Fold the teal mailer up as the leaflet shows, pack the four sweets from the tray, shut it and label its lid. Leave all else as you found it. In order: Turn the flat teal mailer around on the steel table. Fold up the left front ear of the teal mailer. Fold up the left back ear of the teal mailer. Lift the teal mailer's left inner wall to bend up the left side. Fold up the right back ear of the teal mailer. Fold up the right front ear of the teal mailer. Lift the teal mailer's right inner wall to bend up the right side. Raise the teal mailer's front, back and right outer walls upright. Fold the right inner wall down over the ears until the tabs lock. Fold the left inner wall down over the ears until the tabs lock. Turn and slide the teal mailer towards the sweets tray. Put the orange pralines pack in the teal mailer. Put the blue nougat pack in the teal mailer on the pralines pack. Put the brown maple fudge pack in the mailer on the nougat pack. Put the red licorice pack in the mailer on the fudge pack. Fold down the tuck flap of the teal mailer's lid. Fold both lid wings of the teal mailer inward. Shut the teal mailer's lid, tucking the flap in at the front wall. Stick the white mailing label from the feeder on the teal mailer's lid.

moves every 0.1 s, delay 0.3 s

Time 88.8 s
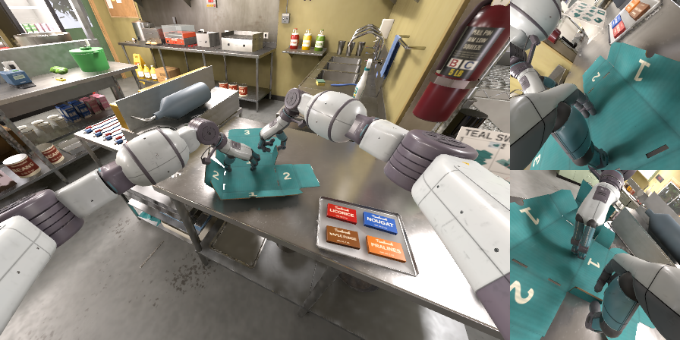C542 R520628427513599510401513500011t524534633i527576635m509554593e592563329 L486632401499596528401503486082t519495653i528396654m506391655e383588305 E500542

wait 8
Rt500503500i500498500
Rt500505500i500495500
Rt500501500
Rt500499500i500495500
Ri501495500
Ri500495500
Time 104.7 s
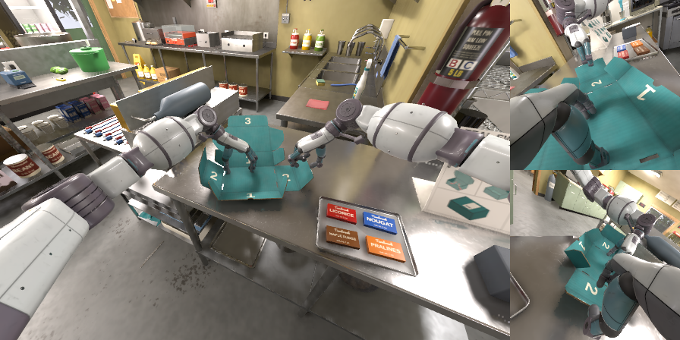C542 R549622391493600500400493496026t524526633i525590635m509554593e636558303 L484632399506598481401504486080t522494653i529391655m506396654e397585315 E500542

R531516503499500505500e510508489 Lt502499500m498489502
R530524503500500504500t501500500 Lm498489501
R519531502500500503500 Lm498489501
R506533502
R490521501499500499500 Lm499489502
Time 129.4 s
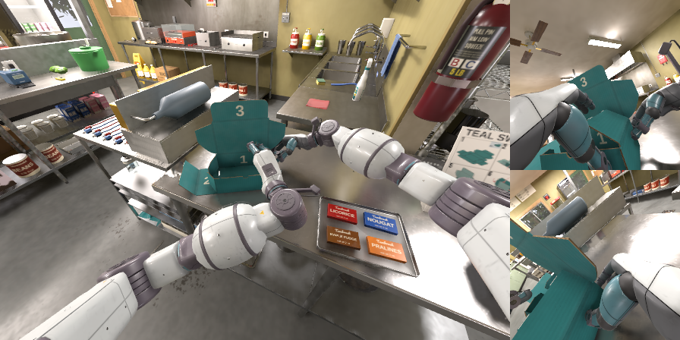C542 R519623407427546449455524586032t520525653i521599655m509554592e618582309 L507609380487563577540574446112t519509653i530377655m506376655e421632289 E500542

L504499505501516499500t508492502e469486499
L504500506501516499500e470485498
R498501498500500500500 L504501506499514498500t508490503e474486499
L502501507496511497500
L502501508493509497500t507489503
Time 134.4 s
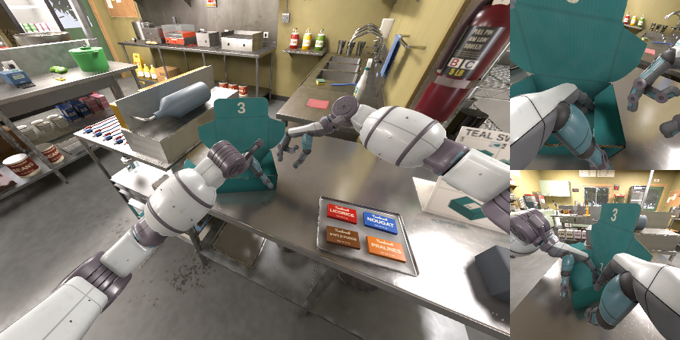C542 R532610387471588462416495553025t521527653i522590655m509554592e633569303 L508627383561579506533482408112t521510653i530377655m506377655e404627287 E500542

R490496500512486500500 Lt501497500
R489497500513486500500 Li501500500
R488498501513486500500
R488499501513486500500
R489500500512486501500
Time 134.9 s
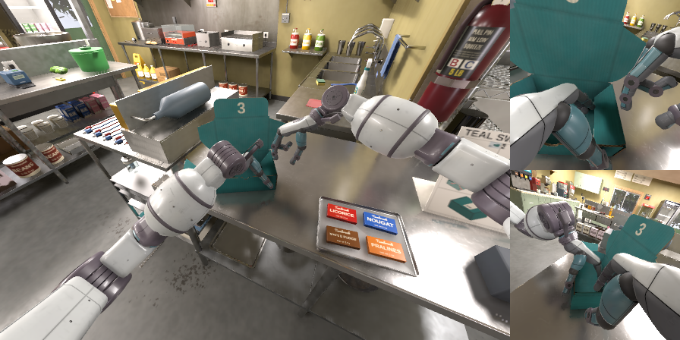C542 R527607387485596477405492529025t521527653i522590655m509554592e629567307 L508627383561579506533482407109t522507654i530377655m506377654e404627287 E500542

R491502500512486501500e496501503 Lt501500500
R492504500512486500500 Lt500501500m497497501
R492509501511487499500
R491525501507492497500
R492536502504496495500
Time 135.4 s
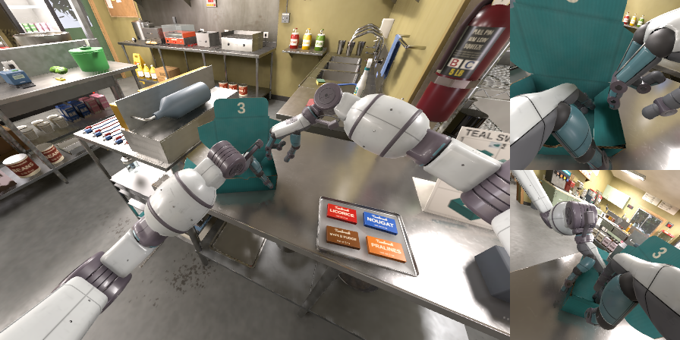C542 R522607387487599497401487502025t521527653i522590655m509554592e627568308 L508627383561579506533482407109t522506653i530377655m506377654e404627287 E500542

R495538502502499495500
R497529501501500497500e497506501
R499515501 Lt500498501
R501504501
R501500501
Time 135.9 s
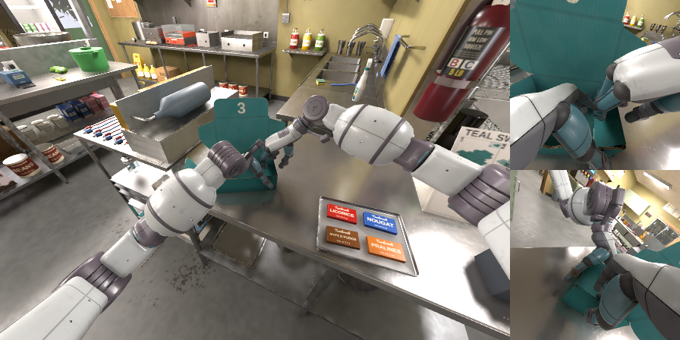C542 R518619388492599508401493487025t521527653i522590655m509554592e623573309 L508627383561579507533482407111t521508653i530377655m506377655e404627286 E500542

Lt501496501i500501500
Rt500501500i500498499
Rt500504500i500494499
Rt500505500i500495500
Lm497496499
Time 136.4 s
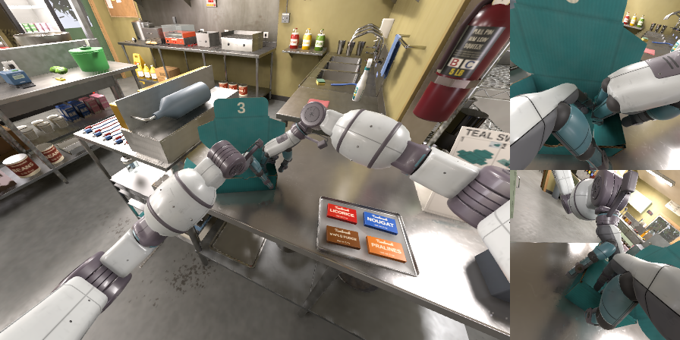C542 R518622387493599508401494487025t521527653i522590655m509554592e623573309 L508627383561579506533482407112t521509653i530376655m506377655e404627287 E500542

Rt500503500i500502500
Rt500503500 Lt501498500
Rt500503500
Rt500503500
Rt500503500
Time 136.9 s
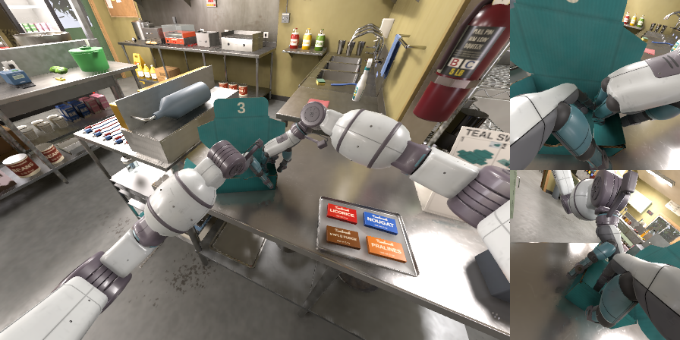C542 R518622387493599508401494487018t522532653i522586655m509554592e623573309 L508627383561579506533482407110t521507654i530376654m506376654e404627287 E500542

Rt500503500 Lt500499500i499501500
Rt500503500 Li499501501m497497501
Rt499503500
Rt499503500 Lt500500501
Rt500503500 Li500501500
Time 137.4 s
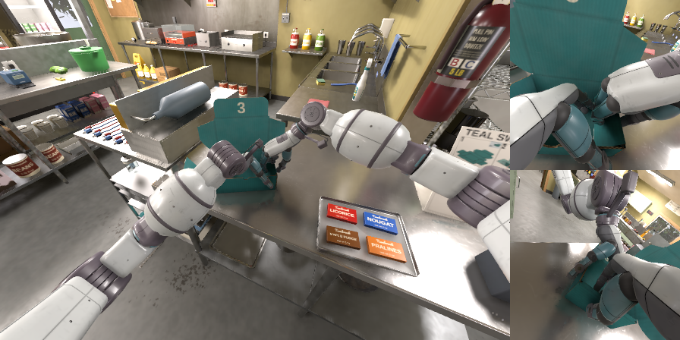C542 R518622387493599508401494487014t522536653i523588654m509554592e623573309 L508627383561579506533482407109t522506653i530377654m506377654e404627287 E500542

Rt500503500
Rt500503500
Rt500503500
Rt500502499i500497499 Lt501496500i501501500
Rt501511496i501487497m500500497
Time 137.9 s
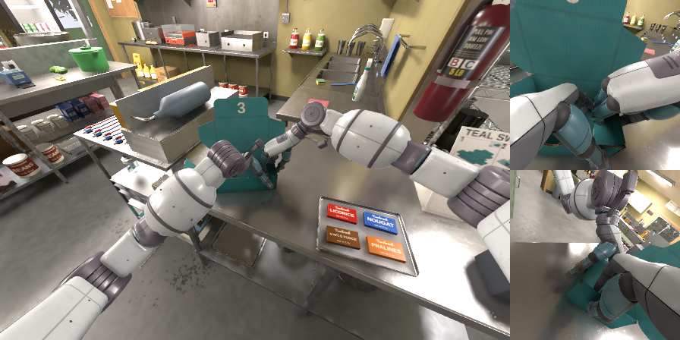C542 R518622387493599508401494487010t521541653i523588654m509554592e623573309 L508627383561579506533482407112t521509653i529377655m506376655e404627287 E500542

Rt502522492i503477494m500499496
Rt503528489i504473492
Rm500500496 Lt500499500i500499500
Rt503527489i504476492m500500496
Rm500500496
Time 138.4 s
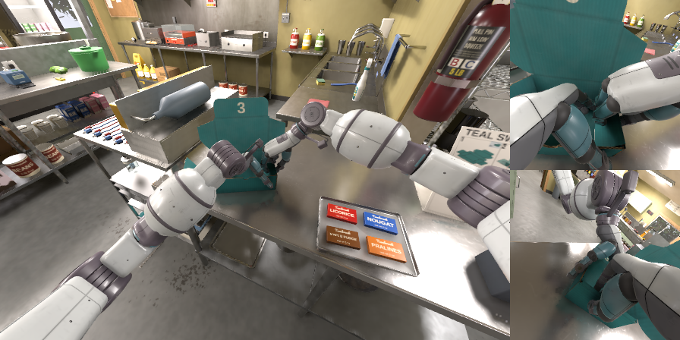C542 R518622387493599508401494487003t522544652i523582653m509554589e623573309 L508627383561579506533482408108t522506653i530378655m506377655e404627287 E500542

Rm500500496 Lt500500501m497496500
Rm500500496
hold
Rm500501497 Lt501498500
hold
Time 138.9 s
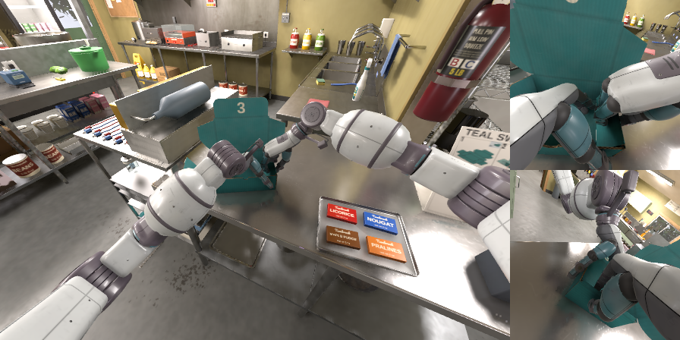C542 R518622387493599508401494487002t522545652i523581653m509554583e623573309 L508627383560579506534482408110t521507653i530377655m506377655e404627287 E500542

hold
Rm500501499
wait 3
R499499500499499505500t503524491i504478493
R499498500499499510500t502520493i503481495m500500499
R499498499498499513500t502518494i502484496 Lt500500501
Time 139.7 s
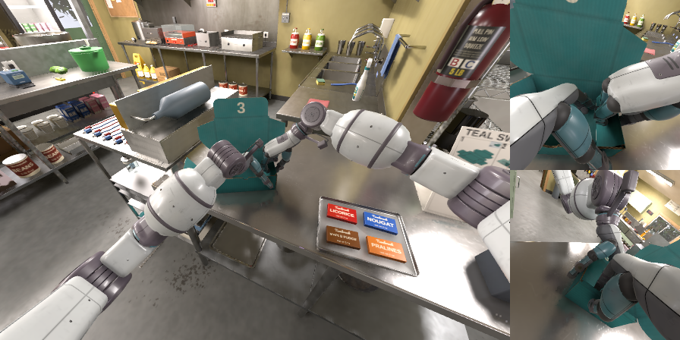C542 R518622387493599508401494488003t522545652i523581653m509556579e623573309 L508627383560579506533482408110t521507653i530377655m506377654e404627287 E500542

R499498499498499514500t502517494i502487496
R500499499498498516500t502516495i501489497
R502500500498498518500i501491497
R504502500497498520500t503515495i501492498 Lt502496501m499497501
R505505500498498519500t503516495e498525488
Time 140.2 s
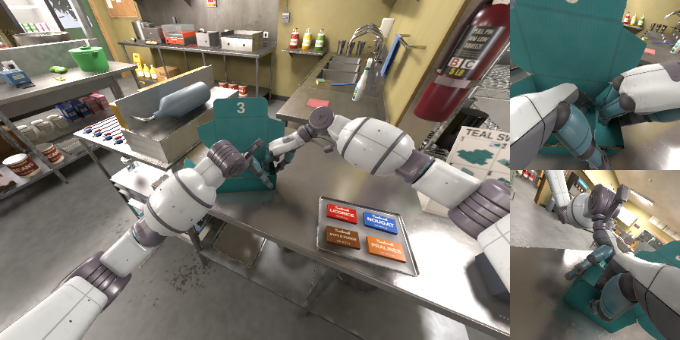C542 R518622387475597505404476487003t521543653i524578653m509556578e625579306 L508627383560579506533482408113t520510653i530377655m505376654e403627286 E500542

R503509500499498513500i501492498 Lt502496501
R500512500t503514495 Lt502497500m499497500
R498514500t503511497
R497517500499500500500t504509497i502488496 Lm499498500
R497519500t502509498i502488497 Lt501500500
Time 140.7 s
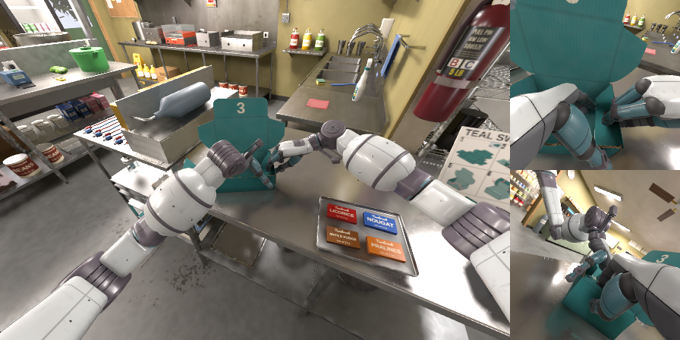C542 R519623387450586502415450485002t521547651i523582654m509556578e625591300 L508627384560580506534482408110t521507654i530377655m505376655e403627287 E500542

R496520500 Lt500501500
R496519500 Lt499502500m500499501
Lt499502500m500500501
hold
Lm499501501
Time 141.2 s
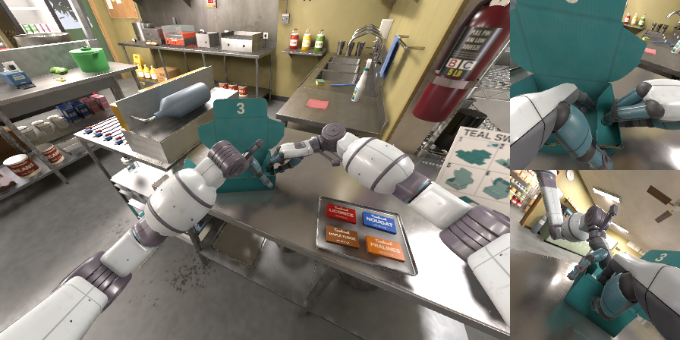C542 R520625388449586502415449485000t520553649i523585654m509556578e624593300 L508627384560580507534482408110t523506653i530377655m505375654e403627287 E500542

Rt503505498i502482495m500500501
R493517500t504514494i504473492 Lt499499500
R493518500t505515494i505472491 Lm499501501
Lm499502501
hold
hold
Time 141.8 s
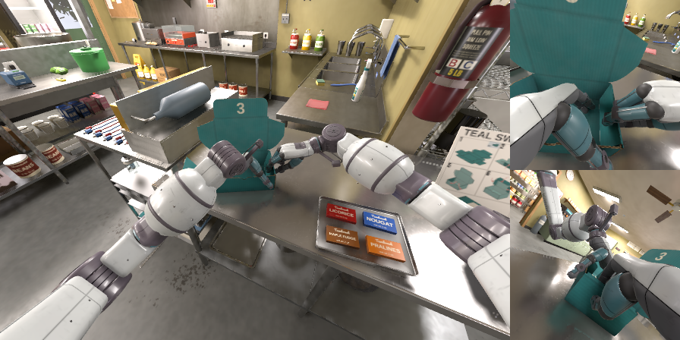C542 R520625388448586502415449485000t520555648i523584654m509556579e624593300 L508627384560580507534482408112t522508653i530377655m506375654e403627287 E500542

hold
Lm499502501
hold
Lm498502501
hold
Rt504511496i503477493m500500499
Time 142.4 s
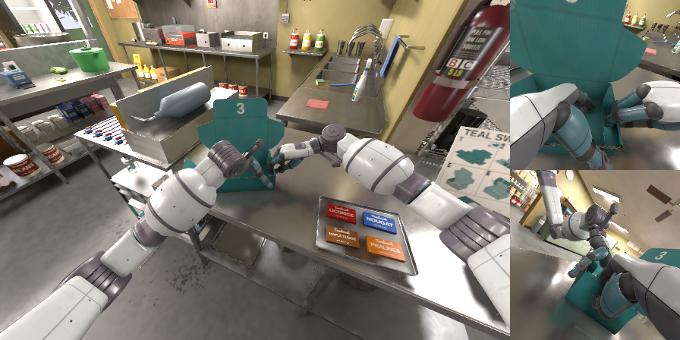C542 R520626388449586502415449486000t520557647i524582653m509556579e624593299 L508627384560580507534482408111t521507653i530377655m506376655e403627287 E500542

Rt503508498i502480495
Rt503505499i502483495 Lm498501500
Rt503504500i502484496
Rt503503500i502485496
Rt503502501i502486497 Lt501499500
Rt503501501i502487497
Lt501500500
Ri502487497
R493514499499499498500t503504500i502484496m500500501 Lt500499500i500501500m499503501
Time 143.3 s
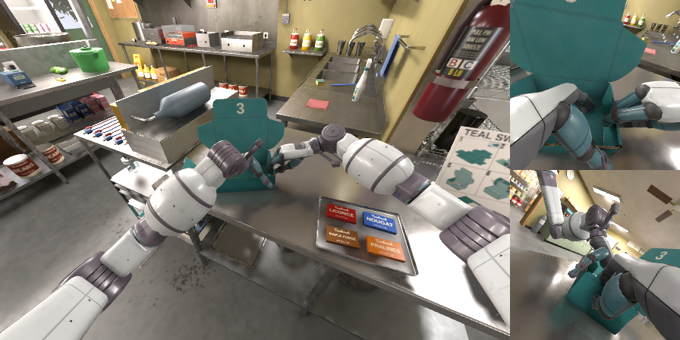C542 R520626388449586502415450485000t520556647i523582654m509556578e624593299 L508627384560580506534482408110t521507653i530377655m506376654e403627287 E500542

R492508499500500492500t504512495i504476492 Lt500499500i500505500m500505500
R490502499501501485500t504513495i504474492e503477511 Lt500495501i500502500m500502500
R489500499501501481500 Lt500485503i499507502m500505501
R491501499502501480500t504515494i504478493 Lt501475503i499512502m499507501
R493502500502501480500 Lt501478502i499511502
R495504501502501481500t504518492i503481493m500500499 L501505502i500507500m499506500
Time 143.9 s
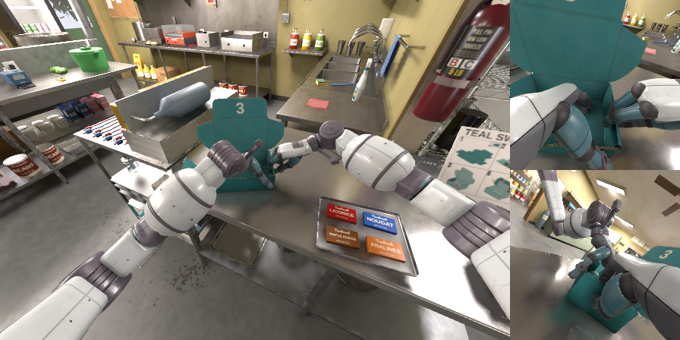C542 R519625387458591503410459486000t520556648i523579653m509556579e625588301 L508627384560580506534482408106t521506653i530380655m506379654e403627287 E500542

R496508501501501485500 Lt502490500i500501500m500502500
R497512500501501489500t504521491i503479492 Lt502497500i500496499m500499500
R499515500500500494500 Lt501502500i500493499m500497500
R500518500t504520492i504477492 Lt501505500i500492499m500495500
R500521500 Lt501506499i500494499
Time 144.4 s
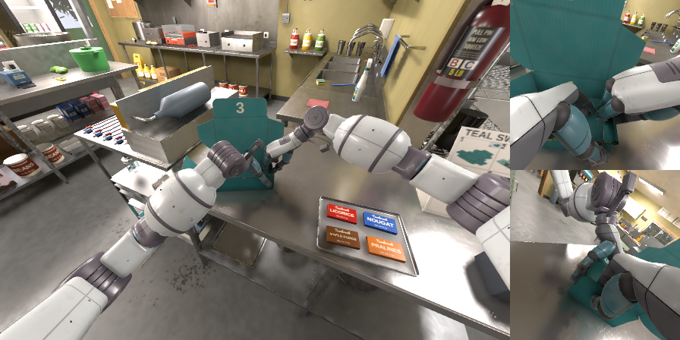C542 R518624388489599508401490487000t521554649i524576653m509556578e624576308 L508627383561579505533481408082t520491655i529392657m506386654e404627287 E500542

R500522500 Lt501502499i500499499m500498500
Lt501501499i500500499
Lt500506499i501498499m499496500
Lm499495500
Lm499494501
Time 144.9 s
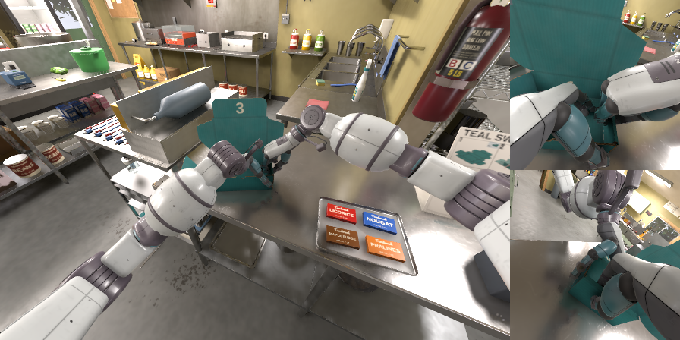C542 R518625389492599509401493488000t521554649i524576653m509556578e623575310 L508628384561579505533480408093t521497654i529383655m506385654e404627287 E500542

Li500499500m499493501
hold
Lm499493500
R500503503500500500500 L500503503m499492500
hold
L500503503500500500500m498491500
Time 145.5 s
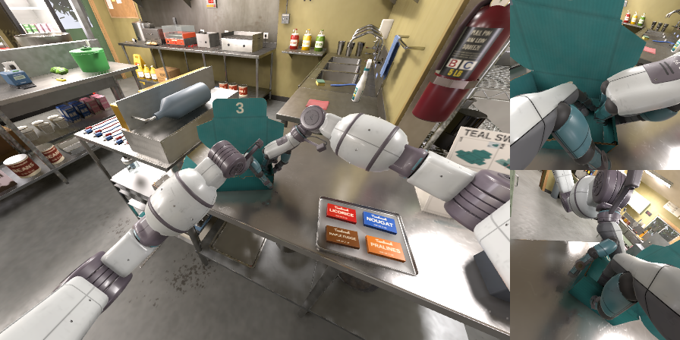C542 R518625389492599509401493488000t521554649i524576653m509556578e623575310 L508627384561579505534481408100t521503653i530381654m506384655e404627287 E500542

R500504501t504522491i504477491
hold
R500510500499499499500 L500505501
R500521499499499498500 L500507503498500500500
R500526498499499497500 L501508503
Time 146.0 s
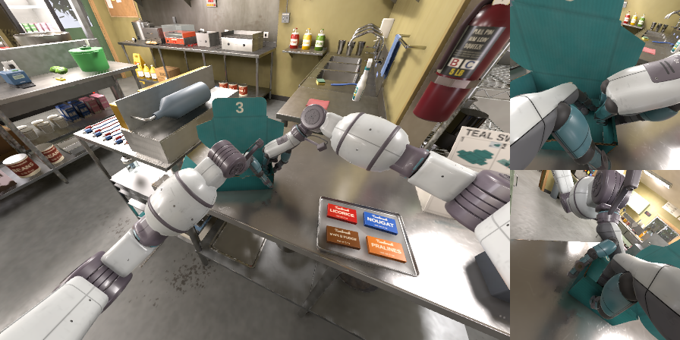C542 R518624388492599509401493488000t521553650i524576653m509556578e623575309 L508627383561579506534481408102t521503653i530381654m506380655e404627287 E500542

Lm499496500
R500525499
hold
Lm498497501
R501523499t504518493i503480493
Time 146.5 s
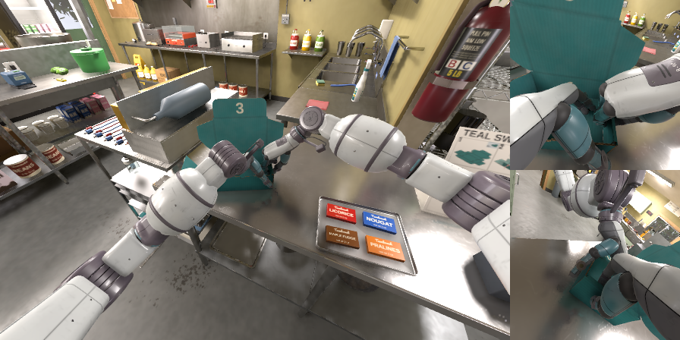C542 R518626389493599509401494487000t520554650i524576653m509556578e622576310 L508628385560579506534481408102t521503653i530381654m506380654e404627288 E500542

R501524499t504515495i503483495
Rt503513496i502485496
Rt503512496i502487496
Rt503512496i502488497
R501523500t503511496i502489497 Lm497497501
Lt501499500
Rt503510496i502490497
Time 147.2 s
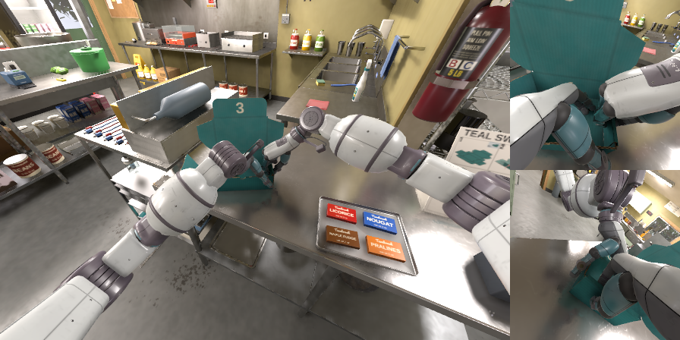C542 R518626389493599509401494487000t520552651i524576653m509556577e622576310 L508627385560580506534482408102t521503653i530381654m506380654e404627288 E500542

L501508503
Lm497498500
Lt501499501
R502521499t502507498i500494498
R502519499t502505499i500497499
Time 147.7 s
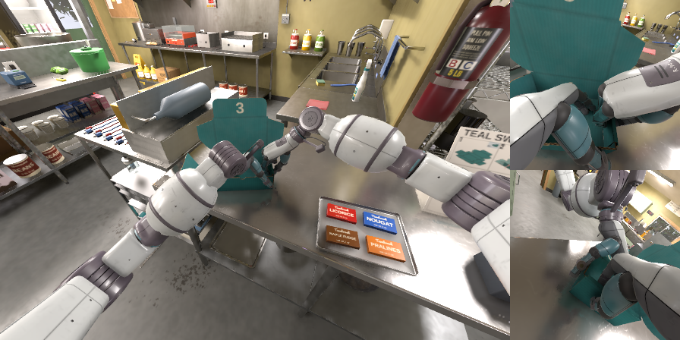C542 R518626389493599510401494487000t520551651i524575653m509556576e622576310 L508627385560580507534482408102t521503653i530381654m506380655e404627288 E500542

R502518499t502503500i500498500
R502517499t502502500i500499500 Lt501497500
R502516500t501502500i500500501
Rt501501500i500501500m500500503
Rt501502500m500499504 Lm498498501
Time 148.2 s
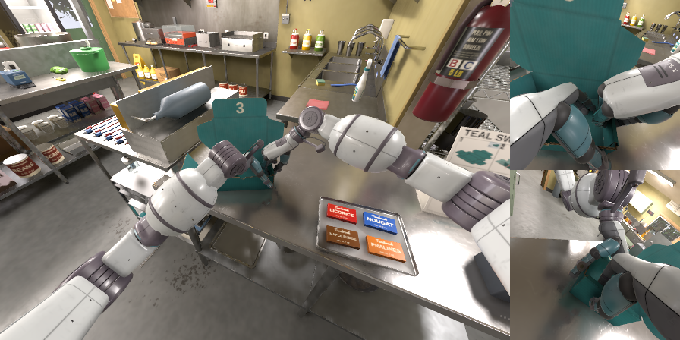C542 R518626388493599509401495487000t521550652i524576653m509556575e622576310 L508627384560579507534482408103t521504653i530381654m506381654e404627287 E500542

R503517499i500499500m500499505 Lt501498501
R503519499i500499500
R502522499m500499506
R502524500e499505499
R503526500
R503527499m500499507 Lt500498500
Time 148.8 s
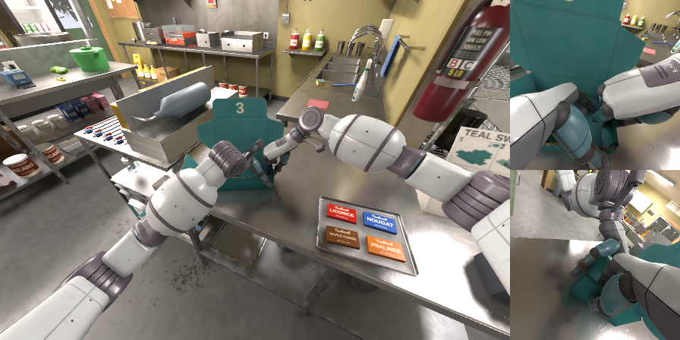C542 R518626388493599509401495487000t521549652i524577654m509556576e622576310 L508627384560579507534482408102t522503653i530381654m506381654e404627287 E500542

R503529499
R503530499 Lt500499500m497499501
hold
L501508503
Lm497500501
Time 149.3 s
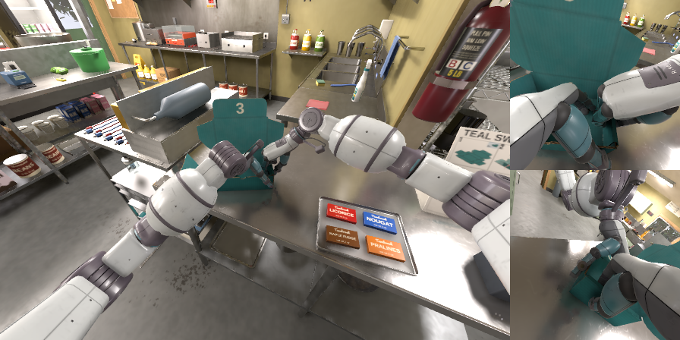C542 R518626389493599510401494487000t522549652i524577654m509556575e622576310 L508627385560579507534482408101t522502654i530381654m506380655e404627288 E500542

Lt499500500
hold
Lm497500500
R503524499t501509497i501493498m499499509
R503515499t502519493i503483495m499499508 Lt500501500
R503507499t503528488i504475491m500499506
R502501499i504476490m500500504
R502497500t504527488i505474490m500501502 Lt500499500
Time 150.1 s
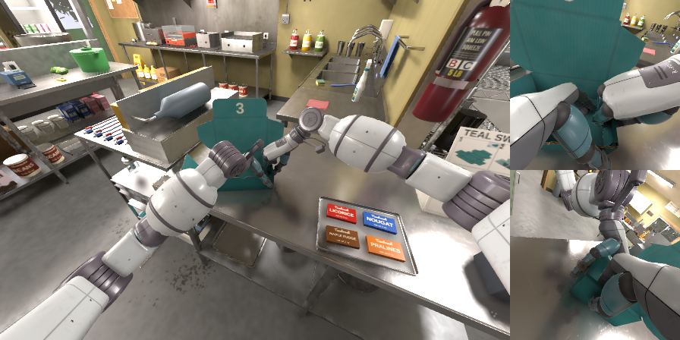C542 R518626389493599510401494487000t522550652i524576653m509555576e622576310 L508627385560579507534482408101t521502653i530381654m506381654e404627288 E500542

R501494500i505474489
R501492499 Lm497497501
R500492499 Lt500498500m497495501
Lt500497500m497493501
Lm497492501
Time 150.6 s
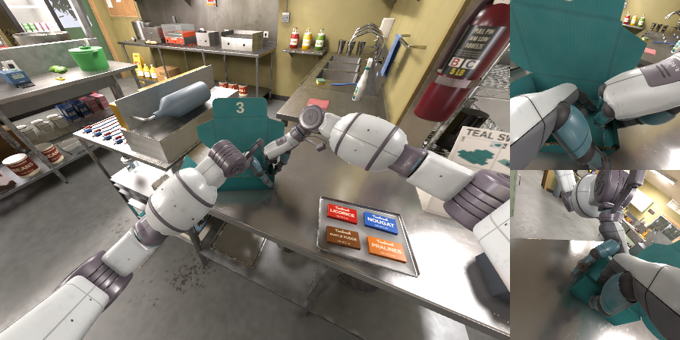C542 R518625387494599508401495487000t523552652i526576654m509556579e622575309 L508627384560580507534482408101t521504653i530381654m506385654e404627287 E500542

Lm497491501
Lm497490500
Lm497489500
Lm497488500
Lt500500501m497487501
R500499500 Lm497486501
R500503500e501498500
R500507500 Lm497485500
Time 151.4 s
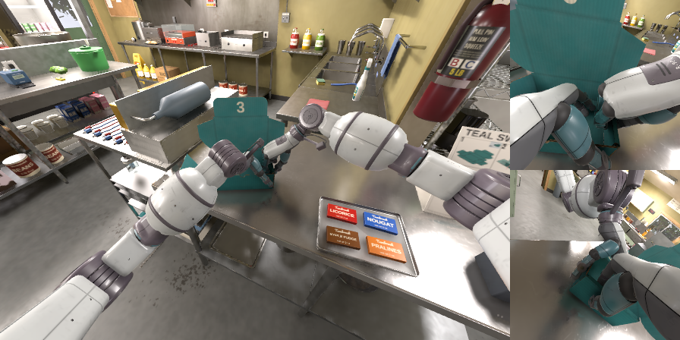C542 R518624387495600508401496487000t523552652i526575654m509556579e622575309 L508627384560580507534482408098t521502653i530381654m506385654e404626287 E500542

R500509500
R501511500
R501514500 Lm497487500
R501516500
R501518500
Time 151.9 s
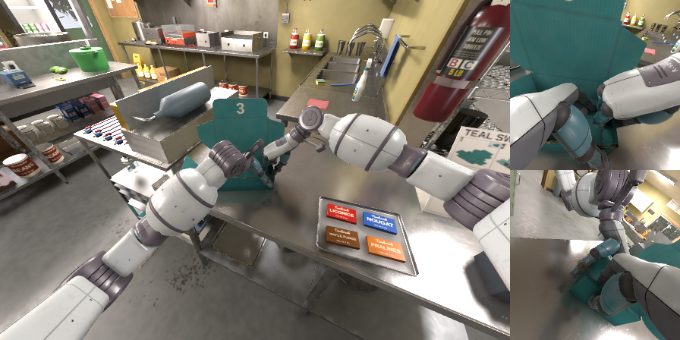C542 R518626388494599509401495487000t523552652i526575654m509556579e622575310 L509627384560579506534482408101t521503654i530381654m506381655e404627287 E500542

hold
R501518500 Lt500501499m497488499
Lm497489499
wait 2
Rt502522491i502480493m500499500
Rt501515494i501487496
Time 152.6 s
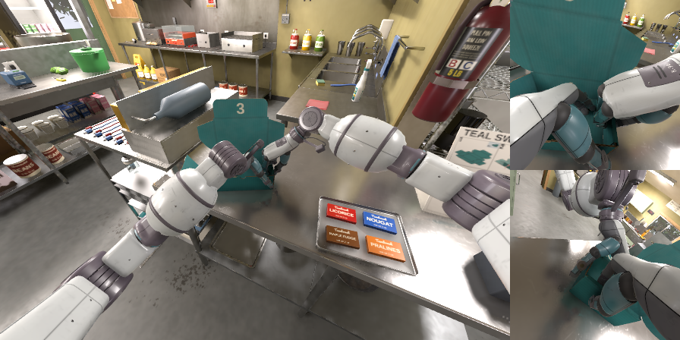C542 R518626389494599509401495487000t523551652i526575653m509557578e622576310 L509627384560579506534482408102t521503653i530381654m506380655e404627288 E500542

R501516500t500512496i500490497
Rt500509497i500493498
R501515500t500507498i500495499m500499501 Lm497490499
Rt500506498i500497499
R501517501t500505498
R501519501t500505499i500498500 Lm496490500
R502522501t500505499i500499500m500499503
R502525501t500505499
R502529501m500498505
R502531501
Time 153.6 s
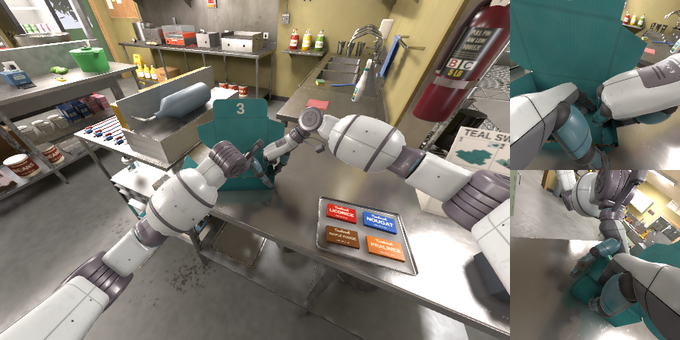C542 R518626388494599509401495487000t522549653i524575654m509557576e622576310 L509627384561579506533482408102t521503653i530381654m506380654e404627288 E500542

R503531501t500505498 Lm496492500
Rm500499506
Ri500501500m500499507 Lm496493500
hold
Rt500506499 Lm496494500
hold
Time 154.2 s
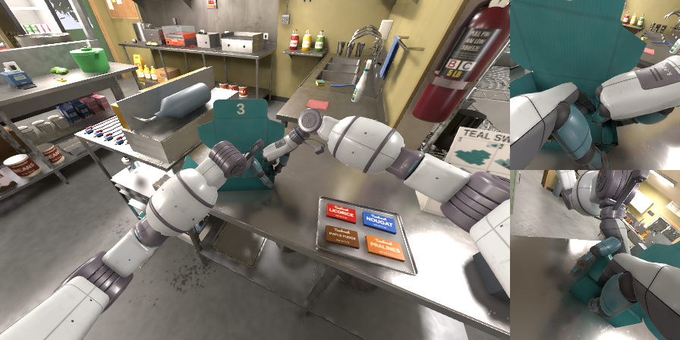C542 R517627389493599510401495487000t522547653i524575654m509556575e622577311 L509627385561579506533482407103t521503653i530381654m506379654e405627288 E500542

Ri500499500m500499508 Lm496495500
R504525501t501511497i501494499
R504519500t502517494i502489497m500499507 Lm496495500
R503517500i502489497m500499505e500501499 Lm496495500
Rt502517494i502489496m500499503
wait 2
R502517501497500499500m500499503 L484495498498500500500
